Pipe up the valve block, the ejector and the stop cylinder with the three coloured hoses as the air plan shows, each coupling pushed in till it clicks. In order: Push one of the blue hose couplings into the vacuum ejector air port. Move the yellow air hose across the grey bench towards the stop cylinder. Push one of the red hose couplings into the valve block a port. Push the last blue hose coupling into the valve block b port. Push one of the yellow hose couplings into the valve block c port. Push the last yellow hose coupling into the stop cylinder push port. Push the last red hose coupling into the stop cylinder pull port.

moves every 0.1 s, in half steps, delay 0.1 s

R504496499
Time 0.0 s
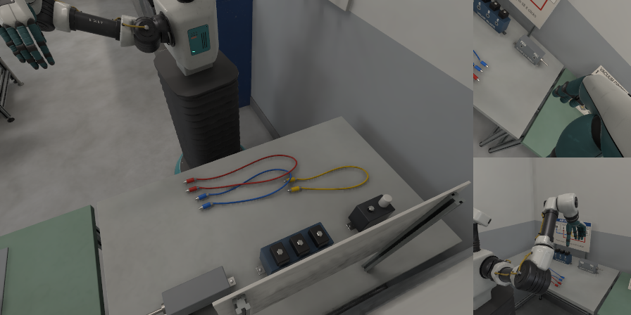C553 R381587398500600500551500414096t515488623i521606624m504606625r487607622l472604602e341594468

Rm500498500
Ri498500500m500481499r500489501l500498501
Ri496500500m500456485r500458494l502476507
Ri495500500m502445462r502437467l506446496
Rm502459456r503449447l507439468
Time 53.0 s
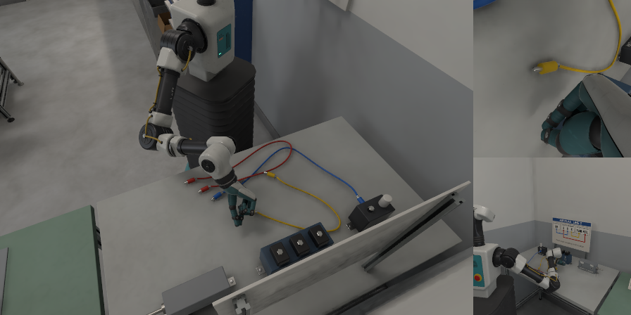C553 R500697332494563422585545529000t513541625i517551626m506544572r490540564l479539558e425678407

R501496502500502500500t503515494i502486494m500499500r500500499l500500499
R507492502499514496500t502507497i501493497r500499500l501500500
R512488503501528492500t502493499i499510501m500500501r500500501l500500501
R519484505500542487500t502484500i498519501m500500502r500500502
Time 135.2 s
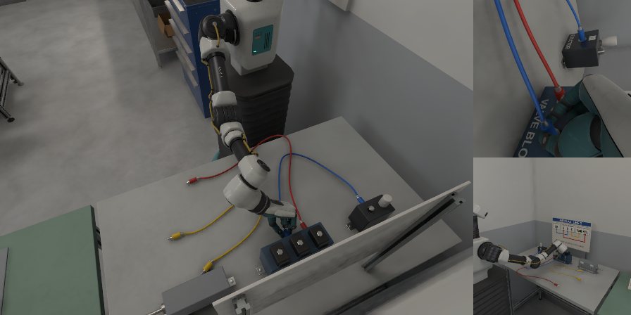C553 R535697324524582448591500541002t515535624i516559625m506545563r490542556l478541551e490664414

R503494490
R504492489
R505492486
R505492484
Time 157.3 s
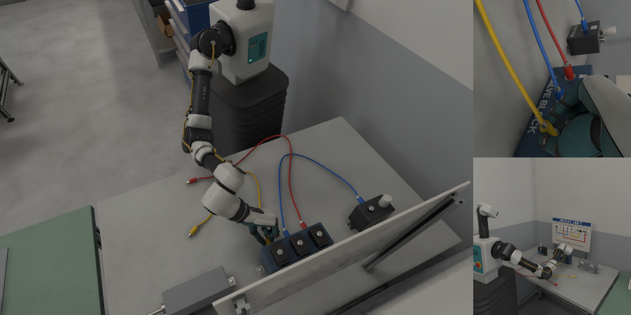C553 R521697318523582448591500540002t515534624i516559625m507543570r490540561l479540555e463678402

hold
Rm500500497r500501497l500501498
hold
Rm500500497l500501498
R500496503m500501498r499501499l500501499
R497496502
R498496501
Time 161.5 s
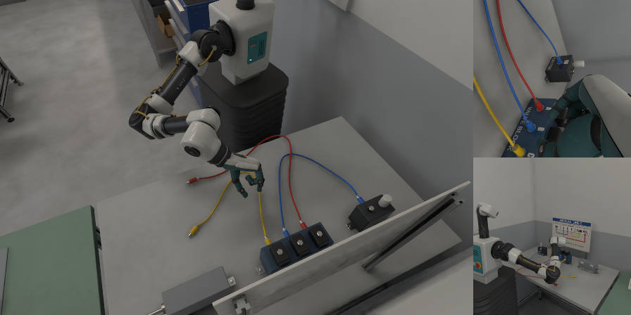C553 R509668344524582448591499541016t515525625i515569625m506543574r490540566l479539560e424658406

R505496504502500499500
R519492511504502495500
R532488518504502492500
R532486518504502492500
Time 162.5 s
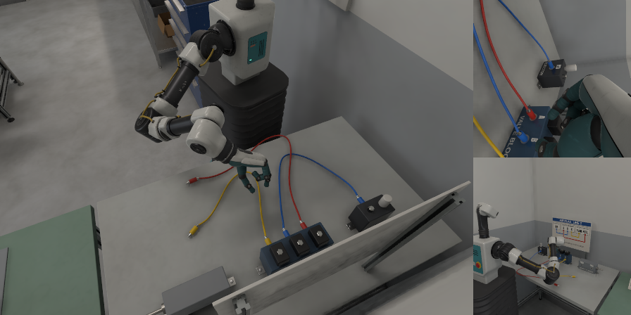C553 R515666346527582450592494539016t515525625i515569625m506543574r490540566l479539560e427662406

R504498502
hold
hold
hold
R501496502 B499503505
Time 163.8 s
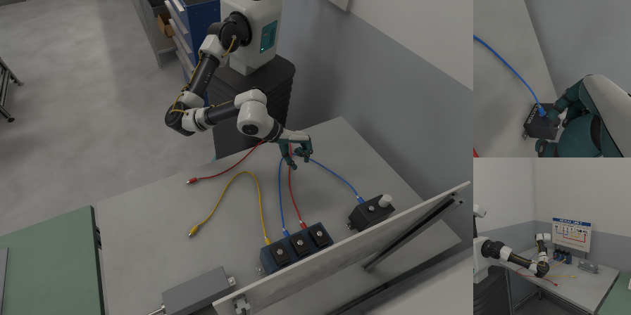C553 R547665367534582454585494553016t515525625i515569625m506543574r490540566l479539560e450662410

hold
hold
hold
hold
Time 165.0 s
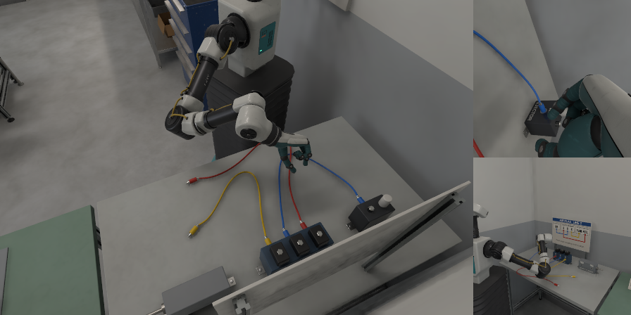C553 R547667364535582454585493553016t515525625i515569625m506543574r490540566l479539560e454665410

R587520485496506498500
R601522487496506498500
R605522489494508499500
R608526495494510499500
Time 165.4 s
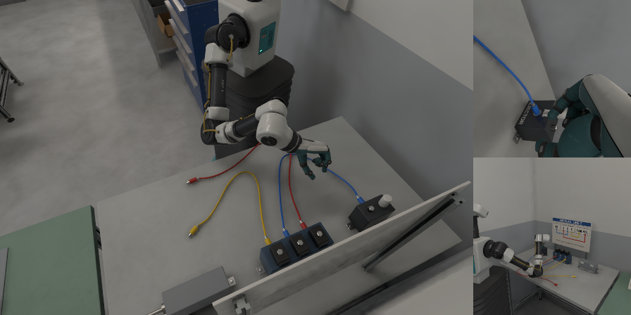C553 R563671361535580452586492550016t515525625i515569625m506543574r490540566l479539560e484681414

R607528501493510501500
R597532508493510501500
R585532515493510501500
R563530517494510499500
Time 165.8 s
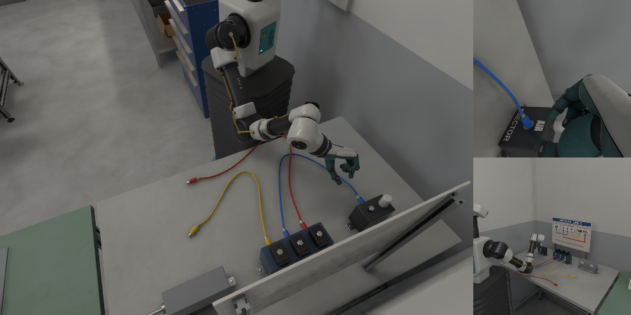C553 R584678360532579447589494545016t515525625i515569625m506543574r490540566l479539560e512685425

R542522515493508498500
R520512510
hold
R500498503
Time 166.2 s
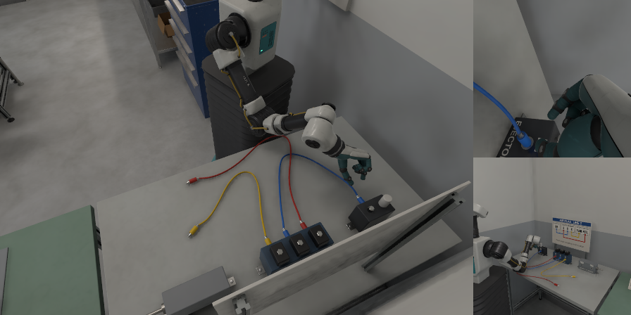C553 R594683362530577443591494541016t515525625i515569625m506543574r490540566l479539560e522686433

hold
hold
R516526478506500511500t500503500i500498500
R529554455511500517500t500508498i501493498m500500499r500500499l500500499
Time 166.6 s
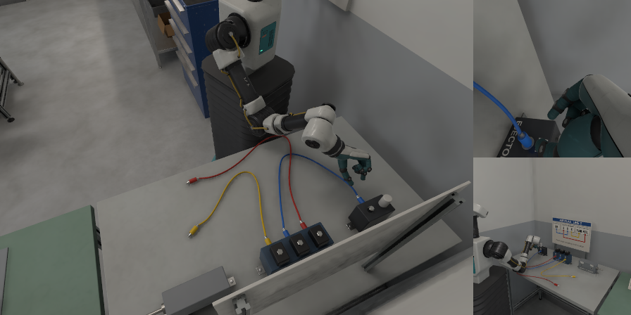C553 R594683362530576443591494541016t515525625i515569625m506543574r490540566l479539560e522686434

R529558452508500514500t500504499i500497499m501500500r500501500
R517546467t500507498i501493498m500500498r500501498l500500498
R507528482t500499501i500501501m500500501r500500501l501500500
R503514490500500500500t500506499i500495499m500500499r500500499l501500499
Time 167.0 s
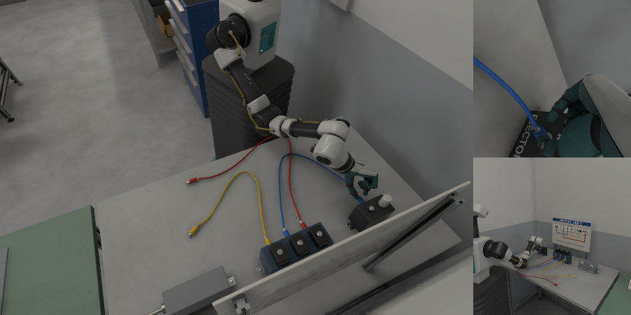C553 R599695354523582447591500541008t515531623i516564624m506543573r490541565l478539559e526680429

R502504496t501512497i501489497m500500497r500500497l501501498
Rt500496501i499502501m500500501r500500501l500500501
Rt499493501i499506502
Rt500499501i500502501
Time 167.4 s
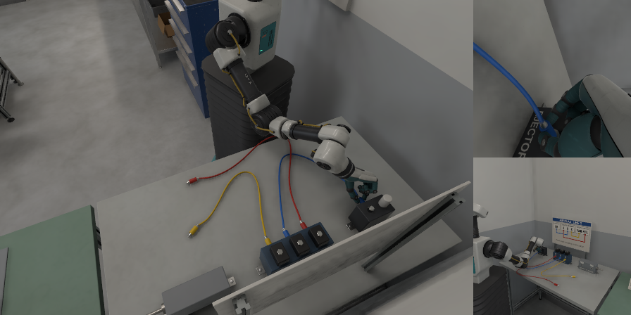C553 R599697352523582448591500541003t516533623i516560624m506543571r490540564l479540557e526679428

Rt501514496i502488496m500500499r500500498l500500499
Rt502525492i503478492m500500497r500500497l501500497
Rt500498500i500499501m500500501r500500501l500500501
Rt501506499i501497500m500500501r500500501l500500501
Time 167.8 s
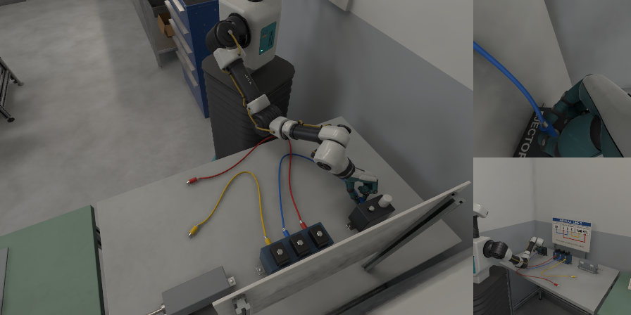C553 R600697352523582448591500541003t515534623i516560624m506543572r490540564l479539558e526679428

Rt501516495i502487495m500501498r500501499l500501499
Rt503525490i504478490m500500497r500500497l501500497
Rm500500497r500500497l501500497
Rt503525490i504478490m500500497r500500497l501500498
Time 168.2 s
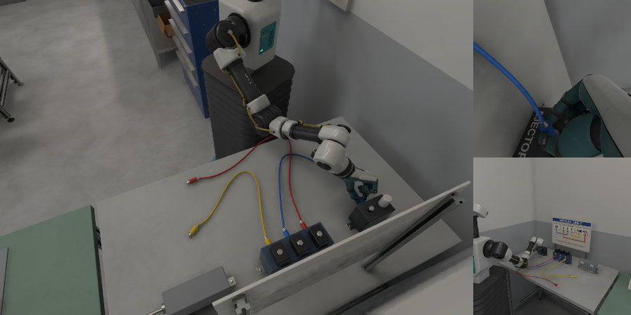C553 R599697352523582447591500541002t515534624i517559624m506544571r490541564l479540557e526679428

Ri501478490m500500497r500500497l500500498
Rm500500497r500500497l500500498
Rm500500497r500500497l500500498
hold
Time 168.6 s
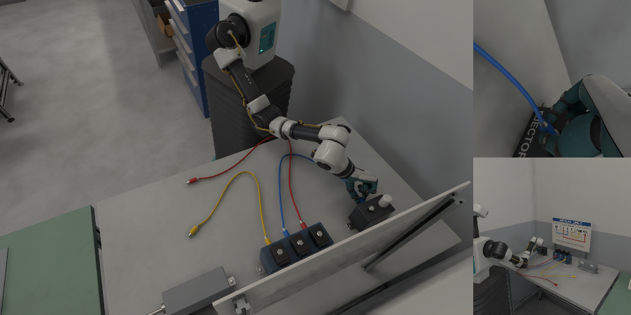C553 R599697352523582447591500540002t516535624i519559624m506544568r490540560l479539554e526679428

R499498506500500500500m500500497r500501498l500501498
hold
hold
Rt503524490m500501498r499501499l500501499
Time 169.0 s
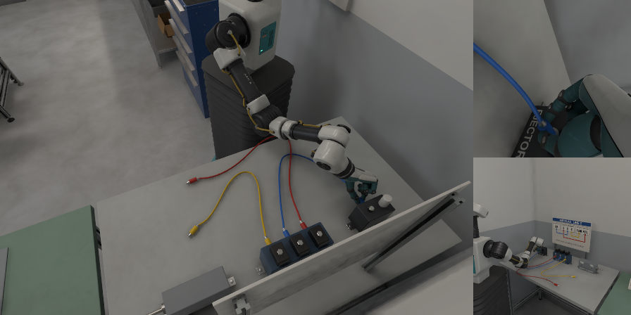C553 R599697352523582447592500540002t516535624i521559625m507544564r491541557l479540552e526679428

R499500506
R498500504
R498500501m500501500r500501499
R502500499
R502498496
R502498496
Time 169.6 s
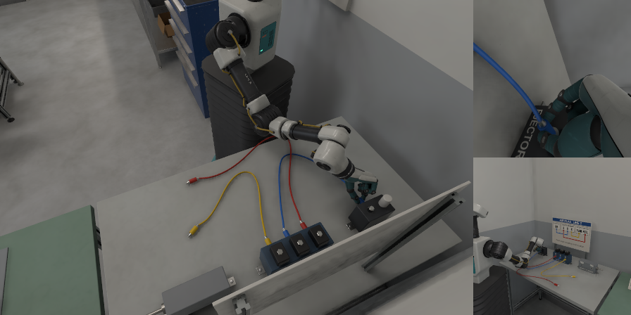C553 R599697351523582447592500540002t517535624i521559625m506545563r490542556l478541551e526679427

R504500495
R504500492
R504500492
R504500492t502524490i499477489
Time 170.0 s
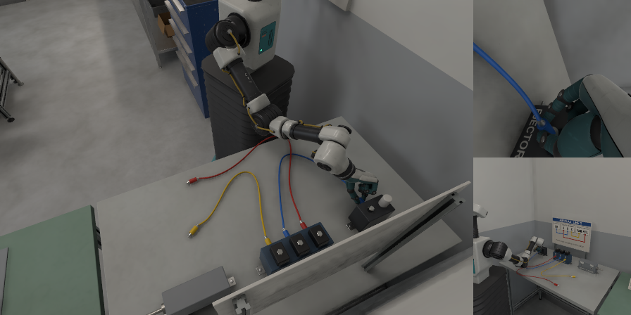C553 R599697351523582448591500540002t518535624i521559625m506545563r490542556l478541551e526678427

hold
R502500496
R500498500
R501500504i503478490
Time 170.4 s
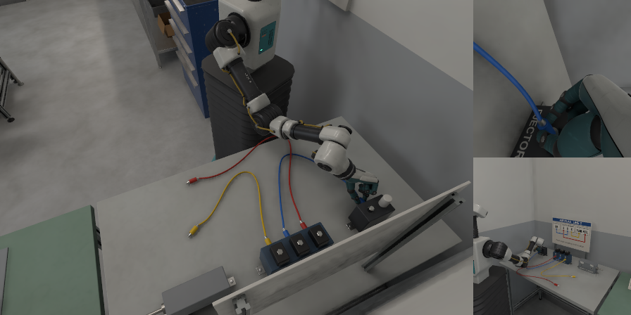C553 R600697351523582448591500541002t518535624i517559624m506545563r490542556l478541551e526678426

R501498507
R499498506
hold
hold
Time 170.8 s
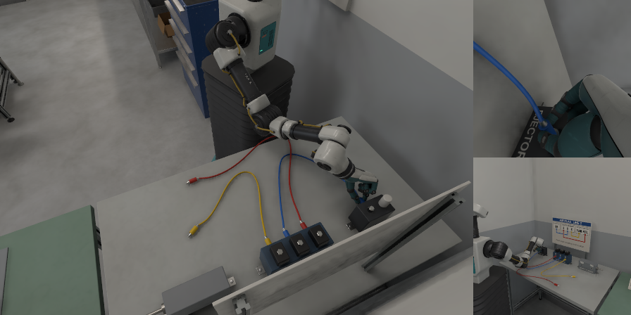C553 R600697352523582447591500540002t517535624i516559624m507545563r490542556l478541551e526679427

Rt502512496i502489496
R501496504t501500500i500499500
Rt500498500i500502500
R501492504t500496500i500504500
R497474512t500493500i500507500m500500502r500499502l500499501
R491452525t499492500i499507501m500498506r500497503l501497503
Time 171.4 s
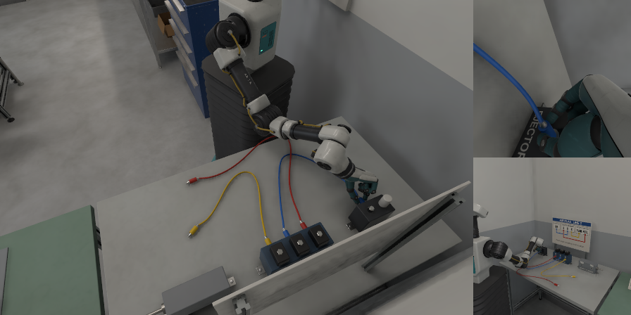C553 R600696352523582447591500540008t516531624i516563624m507545563r490542556l478541551e526679428

R475436540500506500500t499495501i499504501m500499504r500498506l500498505
R452434550498512501500t499498500m500500506r500499504l500499503
R429460552497520500500r500500503l500500502
R410490550496526495500m500501504r500500502l501500502
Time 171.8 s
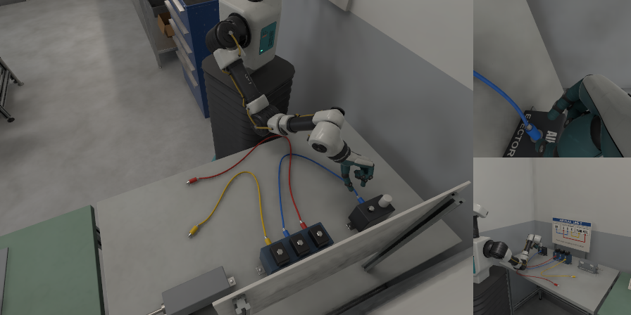C553 R593685360520581445594500535016t515525624i515568625m507544569r490540562l478539555e525682431

R399518543497526492500m500500502r500500502
R396528535497526492500m500500502r500500502
R394530526497528492500r500500502l500500502
R393526522498532494500m500500502r500500502
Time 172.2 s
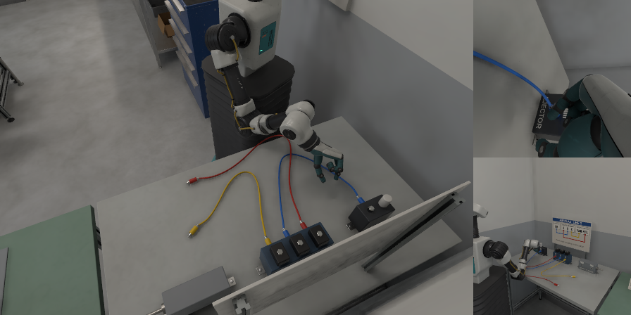C553 R572688367514579440598496517016t515525624i515568625m507544572r490540564l479539557e510696440

R394520516499536498500
R393516509498540501500l500500501
R393512502498544501500m499499501
R395510498497546502500
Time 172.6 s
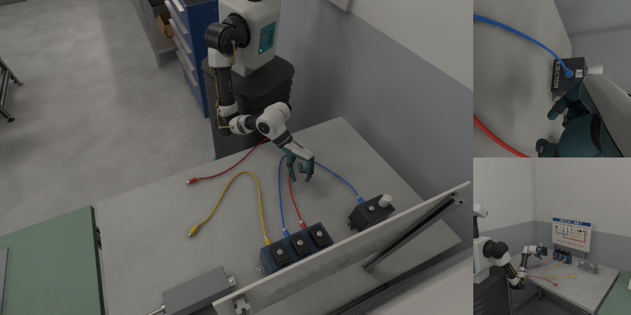C553 R549693370499578438599494491016t515525624i515568625m507544574r490540566l478539559e488702447

R404508496497546502500
R417506494497540502500
R438502495497532502500
R455502497497522502500
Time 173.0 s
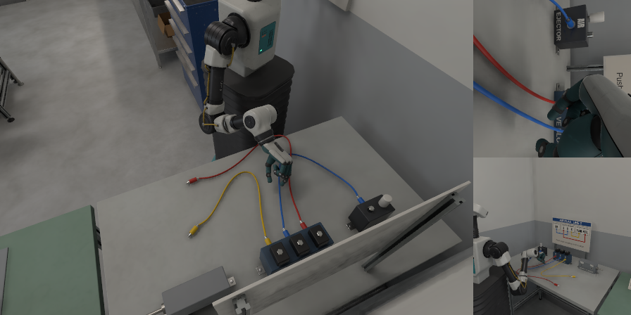C553 R530695368481577439593494463016t515525624i515568625m506543574r490540566l478539559e471702450

R477500500498512501500
R493498501
hold
hold
hold
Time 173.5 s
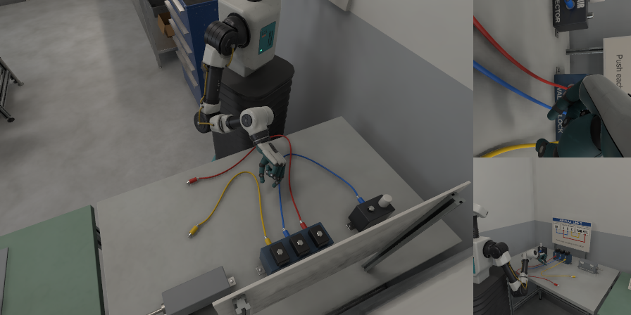C553 R525695368476576440590494456016t515525624i515568625m506543574r490540566l478539559e466701450

B500498499
B500491495
B499481490
B499470485
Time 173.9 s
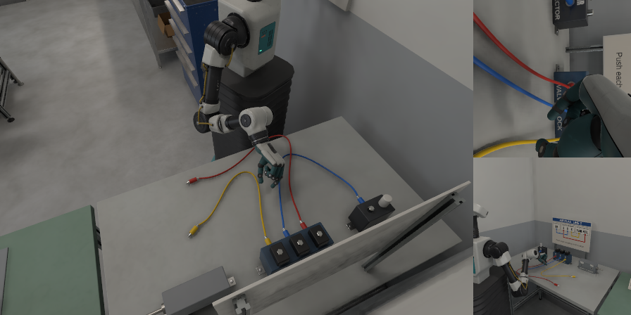C553 R523695367475576440589494455016t515525624i515568625m506543574r490540566l478539559e465701449

B499463481
B498457478
B498454477
B498454476
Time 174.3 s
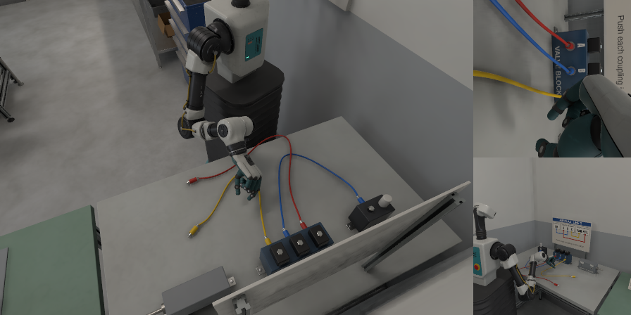C553 R504696356472576442587494451016t515525624i515568625m506543574r490540566l478539559e450701442

B498456477
B498460479
B499466483
B499474487
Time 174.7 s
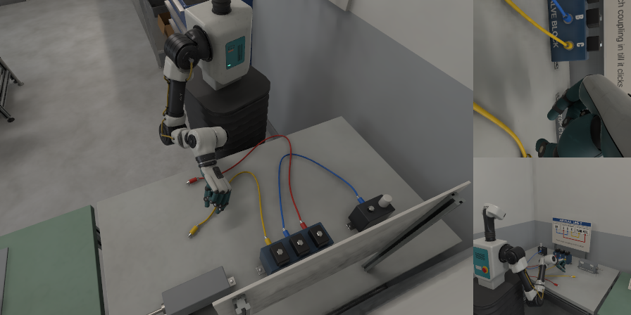C553 R476695343468577444583494444016t515525624i515568625m506543574r490540566l478539559e432701434

B499484492
hold
hold
hold
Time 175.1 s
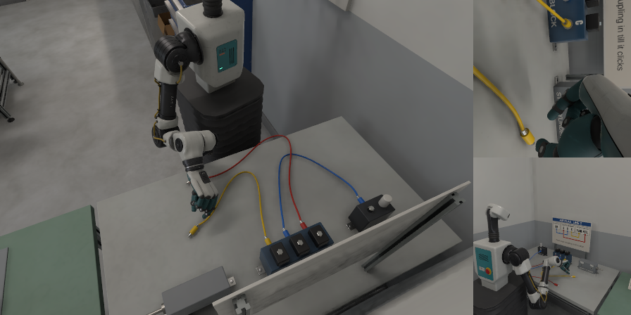C553 R468695341467577445582494443016t515525624i515568625m506543574r490540566l478539559e425702431

hold
hold
hold
hold
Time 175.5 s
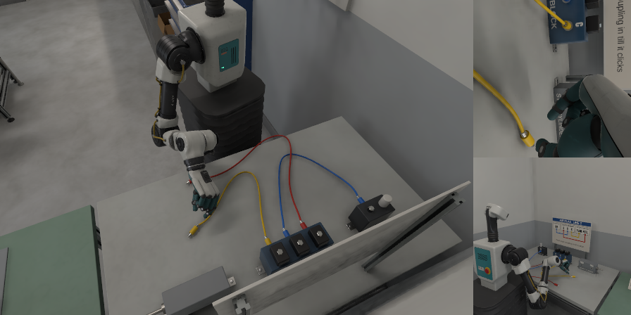C553 R469695341467576445582494443016t515525624i515568625m506543574r490540566l478539559e424701431

hold
R502498499
R492512486
R482528471
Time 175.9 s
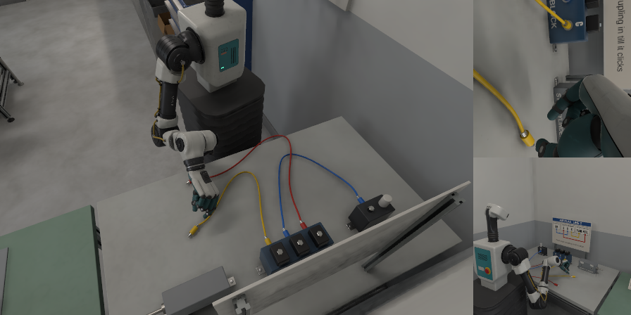C553 R469696340467576445582494443016t515525624i515568625m506543574r490540566l478539559e423701431

R476534463
R479536463
R488534474500500500500
R496532488
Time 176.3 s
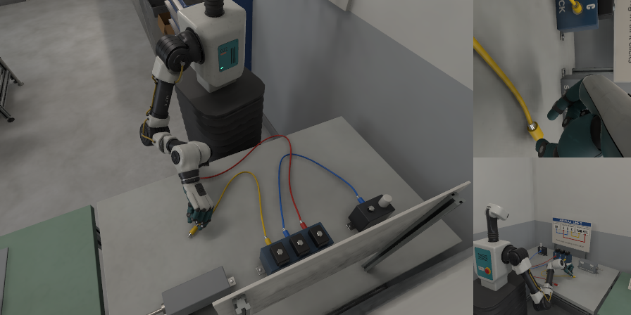C553 R464703333467577445582495443016t515525624i515568625m506543574r490540566l478539559e414697428

R498524497
R500518500
R501510502
Rt502500501
